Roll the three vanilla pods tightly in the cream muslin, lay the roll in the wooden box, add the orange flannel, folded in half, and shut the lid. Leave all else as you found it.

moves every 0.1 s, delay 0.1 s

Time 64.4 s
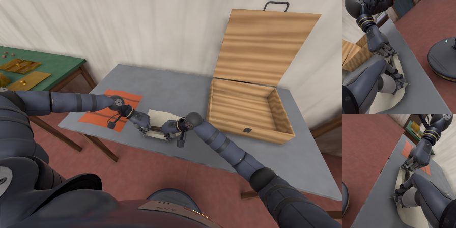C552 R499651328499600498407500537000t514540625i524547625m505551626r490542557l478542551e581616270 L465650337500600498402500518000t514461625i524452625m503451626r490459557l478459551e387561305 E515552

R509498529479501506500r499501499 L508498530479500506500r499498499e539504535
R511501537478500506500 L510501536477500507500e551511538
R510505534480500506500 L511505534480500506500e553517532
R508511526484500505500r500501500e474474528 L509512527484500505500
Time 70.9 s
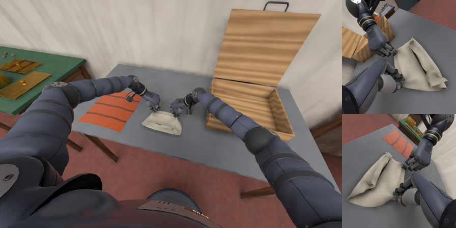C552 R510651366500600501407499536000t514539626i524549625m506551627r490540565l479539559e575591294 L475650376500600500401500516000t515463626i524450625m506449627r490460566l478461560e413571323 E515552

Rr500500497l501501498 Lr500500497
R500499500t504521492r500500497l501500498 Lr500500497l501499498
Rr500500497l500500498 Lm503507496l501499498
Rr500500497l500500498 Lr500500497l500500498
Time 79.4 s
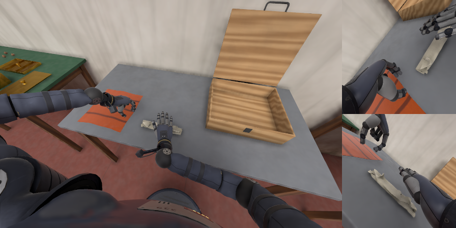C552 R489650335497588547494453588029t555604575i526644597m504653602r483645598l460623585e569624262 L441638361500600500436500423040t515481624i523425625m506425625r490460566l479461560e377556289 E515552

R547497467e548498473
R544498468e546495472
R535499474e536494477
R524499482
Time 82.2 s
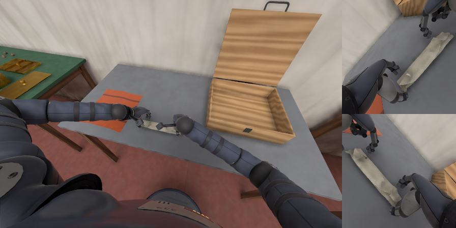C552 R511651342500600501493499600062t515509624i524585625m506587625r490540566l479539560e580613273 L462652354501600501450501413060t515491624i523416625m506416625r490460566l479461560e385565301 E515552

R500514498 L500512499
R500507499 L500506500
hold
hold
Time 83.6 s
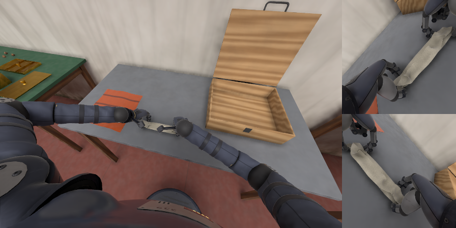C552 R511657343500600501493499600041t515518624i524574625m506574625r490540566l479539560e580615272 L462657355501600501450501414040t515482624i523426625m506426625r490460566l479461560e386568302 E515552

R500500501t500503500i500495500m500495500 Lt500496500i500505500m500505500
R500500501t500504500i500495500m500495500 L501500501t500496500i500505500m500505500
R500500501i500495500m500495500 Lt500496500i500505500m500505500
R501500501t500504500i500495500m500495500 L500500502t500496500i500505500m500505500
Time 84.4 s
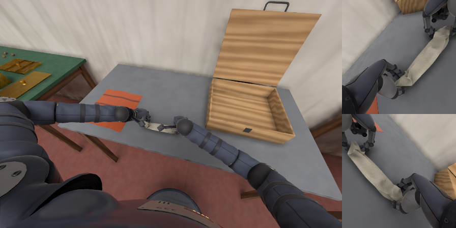C552 R511657344500600501493499600021t516526624i524563626m506561625r490540566l479539560e579614272 L462657356501600501450501414020t515473624i524437626m506438625r490460566l479461560e387568303 E515552

R500500501t499504500i500494500m500495500 L500500501t499495500i500506500m500505500
R500500501t500504500i500494500m500495500 L500500502t499495500i500506500m500505500
R501500501t500505500i500494500m500495500 Lt500495500i500507500m500505500
R501500501t500505500i500493499m500495500 L500500501t500495500i500507499m500505500
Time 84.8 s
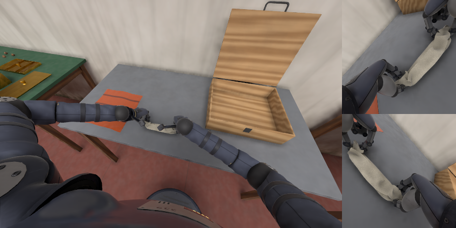C552 R511657345500600501493499600012t515530624i524557626m506556625r490540566l479539560e579614273 L462656357501600501450501413010t515468625i524443626m506444625r490460566l479461560e387568303 E515552

R501498501t500505500i499493499m500495500 L500499501t500494500i500508498m500505500
R500491501t500505500i499494499m500495500 L501492500t500493500m500506500
R500484501t500505500m500495500 L500485500t500492499
R500479500t500506500 L500479500t500492499i499503499m500503499
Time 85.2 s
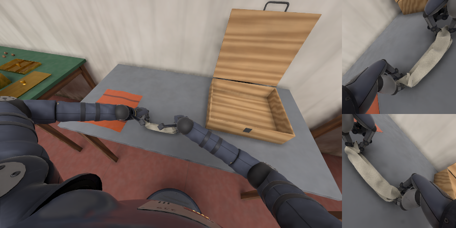C552 R511655345500600501493499600000t515535625i524550626m506550626r490540566l479539560e579614273 L463655357501600501450501414000t515465626i525450626m507449626r490460566l479461560e387568303 E515552

R500479499t500507499e503492508 L500478500t501487496i497505498m499506496r500500499l500500499
R500486500t500507499 L500486500t502481494i496508497m499509495r500500497l500500497
Rt500510497i499496499m500495497r500500499 Lt502476491i496511496m498511494l501500497
Rt501516494i498493497m499492495r500500497l500500497 Lt502477491r500500497
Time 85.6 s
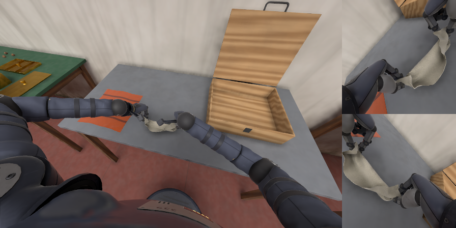C552 R511647345500600502493498600000t515536626i524548625m506548627r490540566l479539560e580611276 L462647357501600501450501413000t515464626i525449626m507449627r490460566l479461559e385564302 E515552

R500500500t502521492i497490496m499490494 Lr500500497l501499497
Rr500500497l501500497
Rr500500497l501501498 Lr500500497
Rl501501498 Lr500500497l500500498
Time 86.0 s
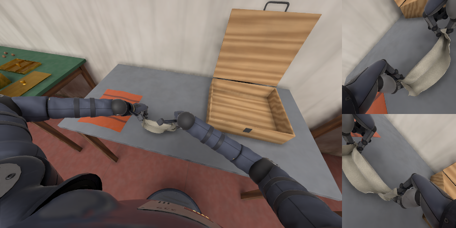C552 R511647345500600501493499600000t516537625i525548625m507547625r490540564l479539557e580611276 L462647357501600501450501413000t515462625i525450626m504450626r490460562l479460556e385564302 E515552

Rr500500497l500500498 Ll500500498
Rr500500497l500500498 Lr500499497l500500498
Rl500500498 Ll500499498
Rr500501497l500501498
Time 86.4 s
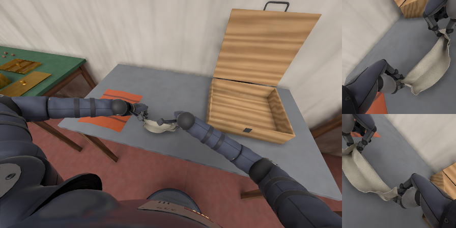C552 R511647345500600501493499600000t517537625i525548625m508547625r490540560l479540555e580611276 L462647357501600501450501413000t515462625i525450626m504451626r490460559l479460553e385564302 E515552

Rl500501498 Lr500499499
Ll500499499
Rr500501499l500501499 Lr499499499
Rl500501499 Lr499499499
R500489500r499501499 L500490500r499499499
R500475500r499501499 L500476500r500498499
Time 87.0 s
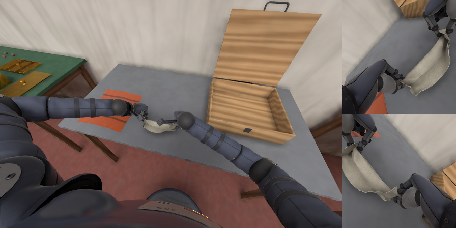C552 R511647345500600501493499600000t517537625i525548625m507547625r490541557l478542551e580611276 L462647357501600501450501413000t515462625i525450626m504451626r490458556l478458551e385564302 E515552

R501463500 L501463500e495484496
R503455499r500501499 L502455499e494481495
R513455502500499500500 L512456501
R526462506499498500500 L524462503500499500500
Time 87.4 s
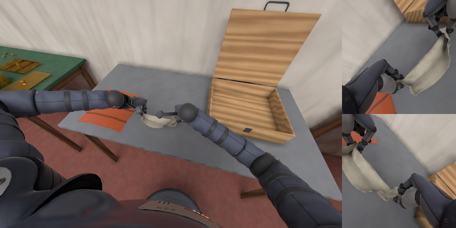C552 R512632345500600502493498600000t517537625i525548625m507546625r490542556l478542551e581607280 L463632357501600501450502413000t515462625i525450626m504451626r490457556l478458551e383558300 E515552

R539475509499498500500 L537474505500498500500
R547488511500498500500 L546486507499497501500
R550494511500498500500 L549493507
R550496511500497500500e534489486 L549495507500498500500e540501534
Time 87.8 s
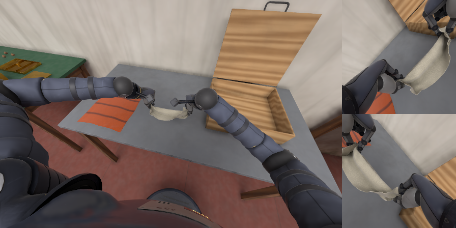C552 R527620349500600501490499600000t517537625i525548625m507546625r490543556l478542551e591601280 L478620359501600501452501412000t515462625i525450626m504451626r490457556l478458551e391556310 E515552

R549497511500497500500 L549497507501497500500e542500531
R549497510500498500500 L549497507501497500500e546503528
R550497511500498500500 L549498506500498500500e546502524
R550498511500498500500 L549498506500498500500e545501520
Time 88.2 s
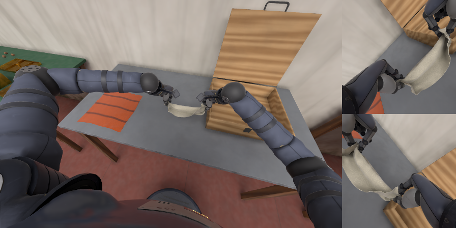C552 R549619354500600501486499599000t517537625i525548625m507546625r490543556l478542551e605597274 L500618363500600501456501410000t515462625i525450626m504451626r490457556l478458551e410557324 E515552

R549498511500498500500 L549497506501498500500e548501517
R549498511500497500500 L549497506501497499500
R550498511500496500500 L549498507500499499500
R552498511500495500500 L550498507500501500500
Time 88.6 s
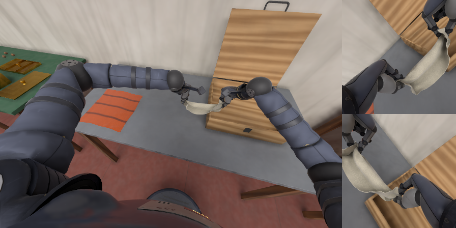C552 R571618359500600501482499598000t517537625i525548625m507546625r490543556l478542551e614592268 L522617366500600501459501409000t515462625i525450626m504451626r490457556l478458551e431558332 E515552

R553498511500493500500 L552498507500504500500e549501503
R553498512500490500500 L552499507500506500500e548498500
R545499510500491499500 L544499506500506500500
R532499507500493499500 L532499505500505500500
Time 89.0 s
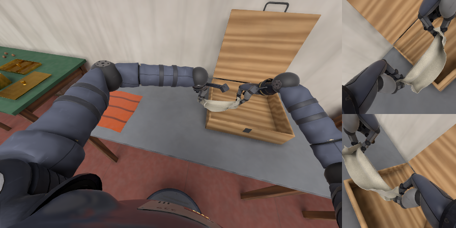C552 R595617364499600500472500596000t517537625i525548625m507546625r490543556l478542551e619587266 L545617369500600500455500411000t515462625i525450626m504451626r490457556l478458551e454559333 E515552

R517498504 L516498503
R505498501 L504499501
L498499500501501499500
hold
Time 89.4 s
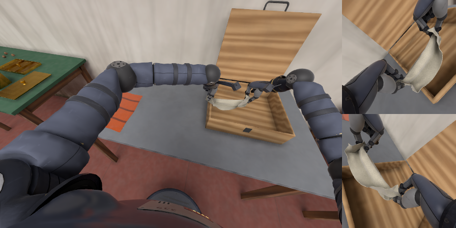C552 R604617366500600500466500594000t517537625i525548625m507546625r490543556l478542551e619585267 L554617370500600500451499413000t515462625i525450626m504451626r490457556l478458551e463559332 E515552

L499500501
hold
B505500497
B515500492
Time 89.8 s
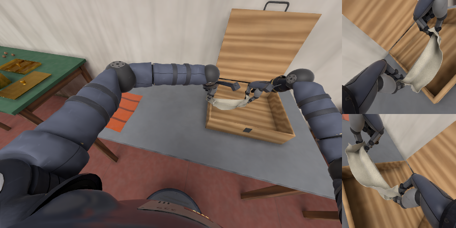C552 R604617366500600500466500594000t517537625i525548625m507546625r490543556l478542551e619585267 L554617370500600500450500413000t515462625i525450626m504451626r490457556l478458551e462559332 E515552

B528500485
B540499478
R503504504 L502503504 B549499473
B554499472
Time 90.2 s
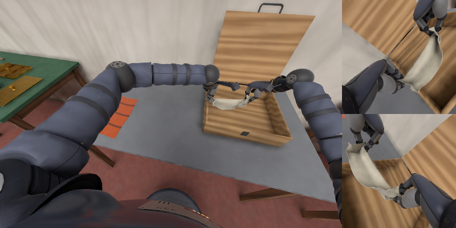C552 R604616367501600500466500594000t517537625i525548625m507546625r490543556l478542551e620585268 L554616371501600501450501413000t515462625i525450626m504451626r490457556l478458551e463559333 E515552

L501500500 B555498472
B553498472
B546499477
B537499483
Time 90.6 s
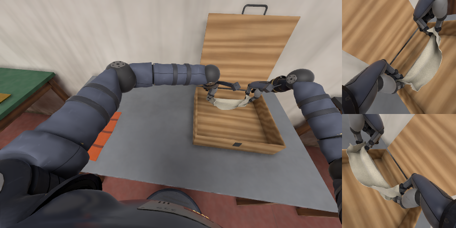C552 R604617366500600500466500594000t517537625i525548625m507546625r490543556l478542551e619585267 L554617370500600500450500413000t515462625i525450626m504451626r490457556l478458551e463559332 E515552

R498498498 L497498498 B525499488
B512500495
L498497496
hold
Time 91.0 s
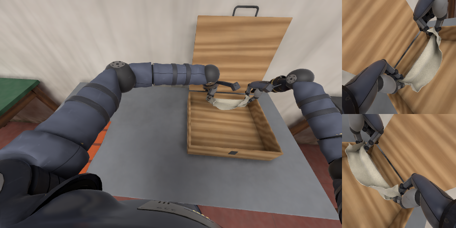C552 R604617366500600500466500594000t517537625i525548625m507546625r490543556l478542551e619585266 L554617370500600500450500413000t515462625i525450626m504451626r490457556l478458551e461559331 E515552

L499499498500500500500
hold
hold
hold
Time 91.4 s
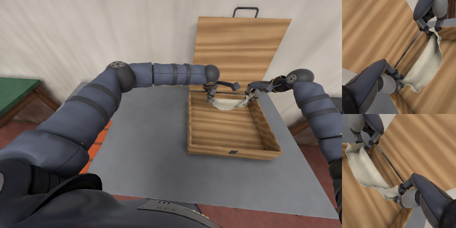C552 R604617366500600500466500594000t517537625i525548625m507546625r490543556l478542551e619585268 L554617370500600500450500413000t515462625i525450626m504451626r490457556l478458551e463559333 E515552

L499498499
hold
hold
hold
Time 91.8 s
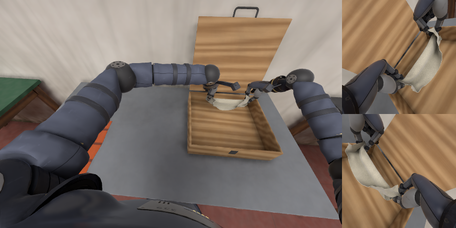C552 R604617366500600500466500594000t517537625i525548625m507546625r490543556l478542551e619585268 L554616371500600500450500413000t515462625i525450626m504451626r490457556l478458551e463559333 E515552

hold
hold
hold
hold
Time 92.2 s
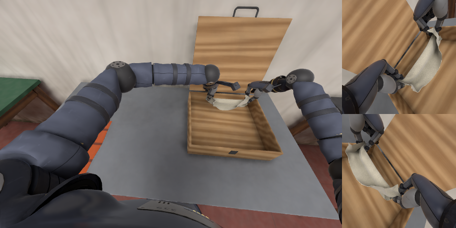C552 R604617366500600500466500594000t517537625i525548625m507546625r490543556l478542551e619585267 L554617370500600500450500413000t515462625i525450626m504451626r490457556l478458551e462559332 E515552

hold
hold
hold
hold
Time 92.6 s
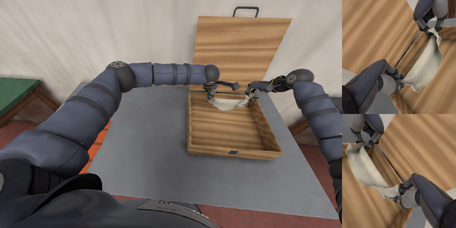C552 R604617366500600500466500594000t517537625i525548625m507546625r490543556l478542551e619585267 L554617370500600500450500413000t515462625i525450626m504451626r490457556l478458551e462559332 E515552

hold
hold
hold
hold
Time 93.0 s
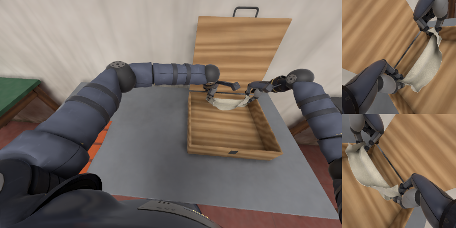C552 R604617366500600500466500594000t517537625i525548625m507546625r490543556l478542551e619585267 L554617370500600500450500413000t515462625i525450626m504451626r490457556l478458551e462559332 E515552

hold
hold
hold
R497514504503500500500 L497514504502500500500
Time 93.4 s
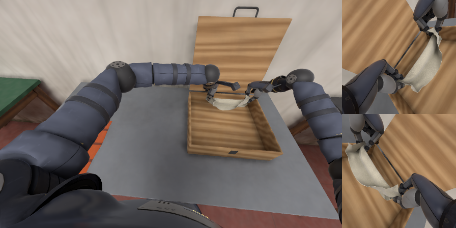C552 R604617366500600500466500594000t517537625i525548625m507546625r490543556l478542551e619585267 L554617370500600500450500413000t515462625i525450626m504451626r490457556l478458551e462559332 E515552

R494529508505500499500 L494529509505500500500
R491539512506500499500 L491539512507501499500
R490543514508500499500 L490543514508501499500
R490544512508501500500 L490544513507500499500e499523496
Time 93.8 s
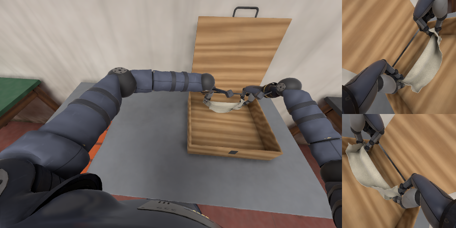C552 R601627370501600506466494594000t517537625i525548625m507546625r490543556l478542551e616590267 L552627374500600507450506414000t515462625i525450626m504451626r490457556l478458551e461565332 E515552

R493541509507501500500 L492542510506500499500e501521495
R496536505 L496537506504500500500e503521493
R499531501 L499531502502500500500e507517494
R500523500 L500523500e505513495
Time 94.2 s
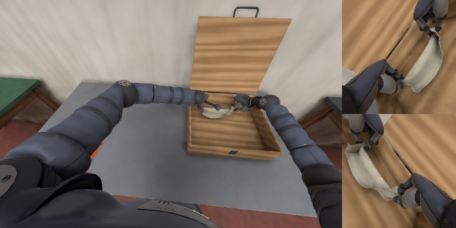C552 R598644374501599515467486593000t517537625i525548625m507546625r490543556l478542551e611598266 L549644379501599514450513415000t515462625i525450626m504451626r490457556l478458551e462575329 E515552

R499516500 L499515500
R500507500 L499507500
L499504499
hold
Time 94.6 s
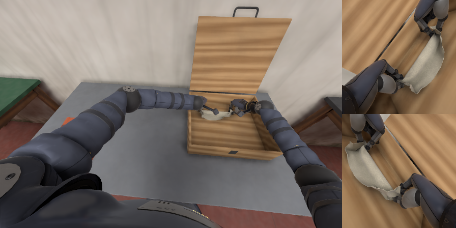C552 R598653375501599516467486593000t517537625i525548625m507546625r490543556l478542551e608601267 L549652380502599516450514415000t515462625i525450626m504451626r490457556l478458551e463579328 E515552

L500504499
hold
L500500500500500500500
hold
